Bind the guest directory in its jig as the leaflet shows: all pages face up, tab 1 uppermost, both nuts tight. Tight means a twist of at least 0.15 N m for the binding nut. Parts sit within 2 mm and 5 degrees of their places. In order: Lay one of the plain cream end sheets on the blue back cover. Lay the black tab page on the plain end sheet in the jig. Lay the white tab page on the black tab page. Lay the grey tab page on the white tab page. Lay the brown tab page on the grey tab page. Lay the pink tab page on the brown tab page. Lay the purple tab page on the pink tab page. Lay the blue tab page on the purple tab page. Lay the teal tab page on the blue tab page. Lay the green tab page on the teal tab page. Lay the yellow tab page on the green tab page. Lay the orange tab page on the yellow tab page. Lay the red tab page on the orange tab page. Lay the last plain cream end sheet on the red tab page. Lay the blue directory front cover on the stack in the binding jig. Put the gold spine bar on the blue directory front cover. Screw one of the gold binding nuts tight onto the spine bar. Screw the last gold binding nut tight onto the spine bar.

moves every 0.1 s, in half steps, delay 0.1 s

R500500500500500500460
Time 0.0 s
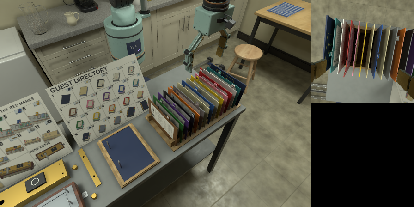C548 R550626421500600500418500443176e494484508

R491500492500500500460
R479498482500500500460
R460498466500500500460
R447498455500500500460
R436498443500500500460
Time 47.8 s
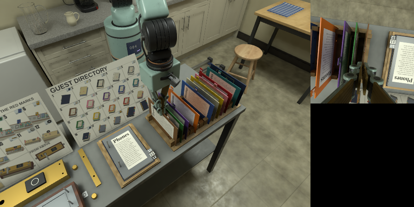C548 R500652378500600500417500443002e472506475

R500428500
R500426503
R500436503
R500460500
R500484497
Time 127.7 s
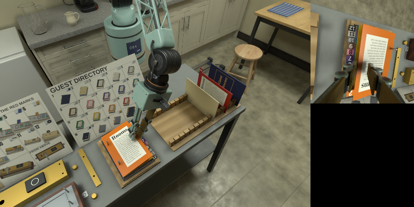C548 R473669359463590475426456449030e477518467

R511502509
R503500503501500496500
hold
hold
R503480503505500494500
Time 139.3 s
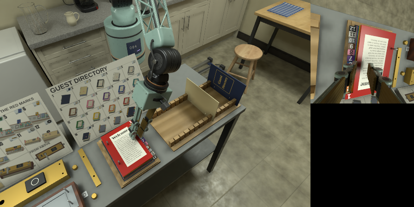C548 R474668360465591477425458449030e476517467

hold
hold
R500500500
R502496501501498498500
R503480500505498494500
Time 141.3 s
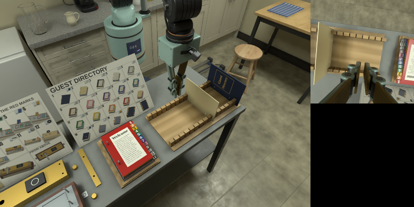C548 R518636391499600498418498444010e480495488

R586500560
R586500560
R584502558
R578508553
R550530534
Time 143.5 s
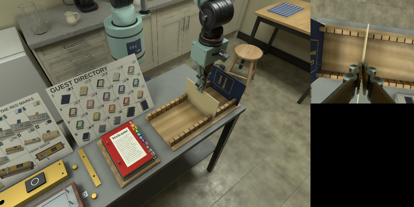C548 R548653411500600500418500443002e499499493

R500458500
R500436500
R500424500
R500432500
R500446500
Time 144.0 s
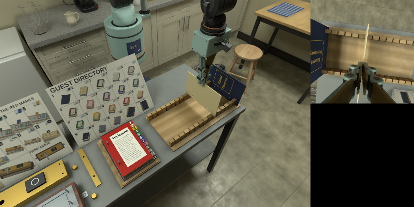C548 R548640411500600500418500443002e496493498

R500472500
hold
hold
hold
R486498491497500503500
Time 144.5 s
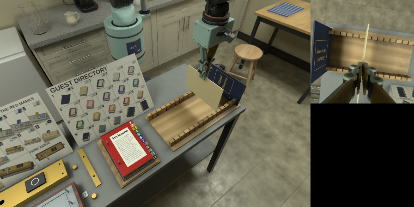C548 R548633411500600500418500443002e495491500

R473498482494500508500
R458498472491500511500
R449498465490500515500
R441498458487500518500
R438500455485500521500
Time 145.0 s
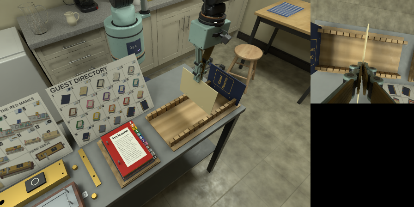C548 R540632406493600495418492444002e494491499

R435500456483500523500
R434500454485500521500
R432502453486500522500
R432504453486500522500
R434506454483500523500
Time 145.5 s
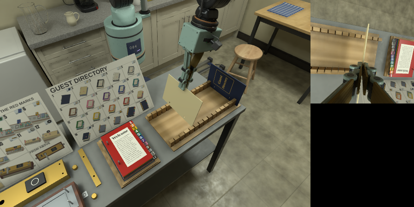C548 R523632394477596484421472446002e493492497

R434506454483500523500
R435506456483500523500
R435510453483500523500
R435512453483500523500
R435514453482500524500
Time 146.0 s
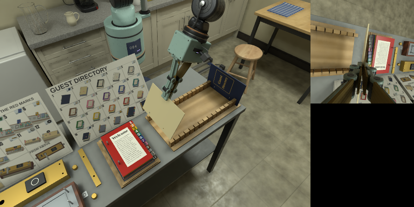C548 R505634382460588473428452451002e492496492

R434518454481500526500
R435520456480498527500
R435524453480498527500
R437524454481500529500
R438524455482500527500
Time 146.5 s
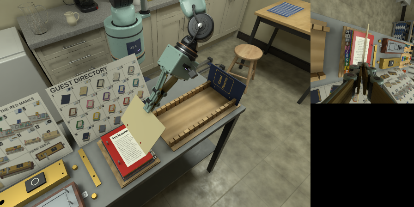C548 R487639369443572461440431459002e493505484

R441526458482498524500
R450528466483498520500
R464530475487498515500
R480532486494500510500
R493534496
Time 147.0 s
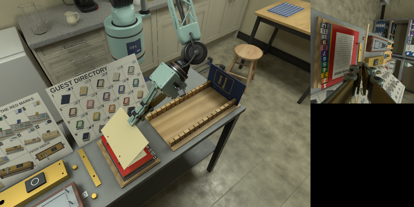C548 R473646359431555453454417469002e495517475

R501526498
R502516501
R500512500
R500512500
R500510500
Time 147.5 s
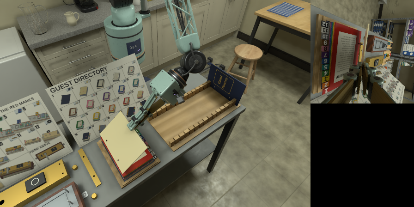C548 R472653359430553453456415470002e496522472

R500506500500500500524
hold
hold
hold
R500502500
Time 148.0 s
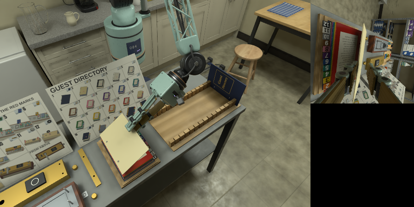C548 R472654359430553452456415470027e497523471

R502508501502500494500
R502514501508500488500
R499516502510500485500
R500518500510500485500
R500516500511498483500
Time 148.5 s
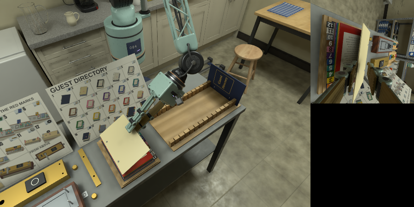C548 R472657359433559455451419467030e494521471

R500514500513498482500
R498512499512500479500
R498512499514500478500
R496510499514500478500
R496508499514500478500
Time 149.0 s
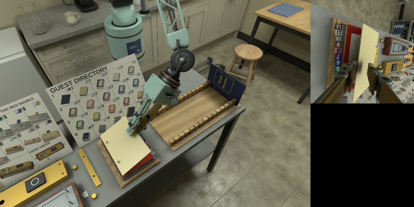C548 R472661359444573462440432459030e488518471

R497512497514500480500
R498514499513500482500
R500520500511500483500
R502522501510500482500
R506520505509500484500
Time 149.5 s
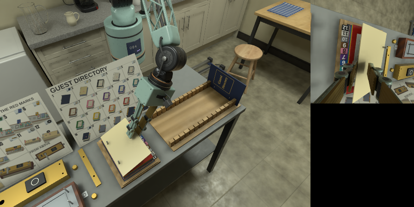C548 R472664359456585471430448452030e480516469

R511514509510498485500
R517510511509498486500
R515506510509500486500
R510502506
R503500503
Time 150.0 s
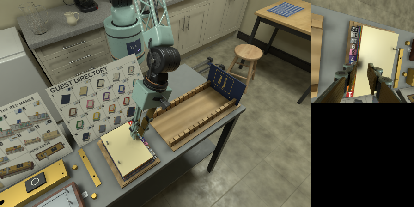C548 R475668361467592478424461448030e476516468

hold
hold
R502480501504500493500
R506458502509500486481
R514432512514500480500
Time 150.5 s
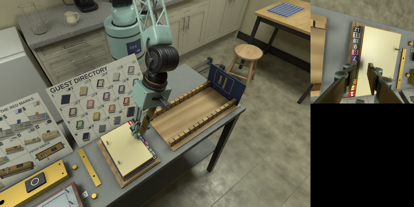C548 R476667361470593479423464447030e474515468

R526422519518500476500
R542414531519500474500
R557418541519500474500
R569428548517500477500
R571436552515500479500
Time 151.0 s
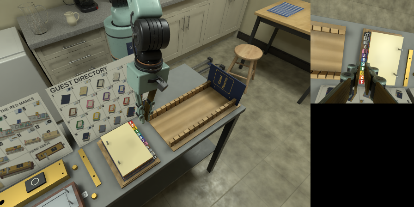C548 R484646367488599492418486444011e468505474

R580456557513500485500
R586474560509500489500
R590488563
R589496562
R592500562504500498500
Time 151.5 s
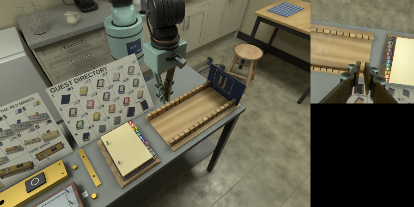C548 R506636383499600498418498443011e474497484

R590500563
R589500562
R589500562
R590500561
R590498561
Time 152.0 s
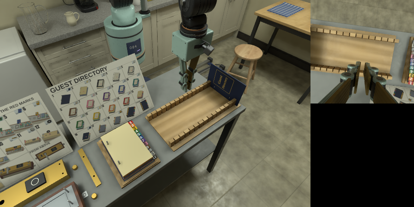C548 R530636399499600499417499444011e486493493

R589500562
R589502562
R590500561
R589500559
R587500561
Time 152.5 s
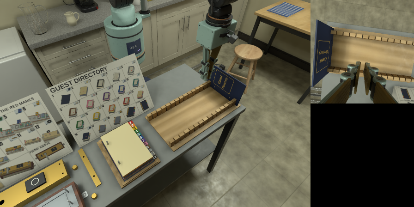C548 R554636416499600499417499444011e499492502

R590500561
R590500561
R586504560
R568520547
R547536532
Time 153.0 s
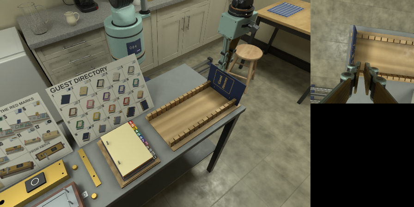C548 R578636432499600499417499444011e512493510

R524548515
R506550505
R498546499
R498538499
R500518500
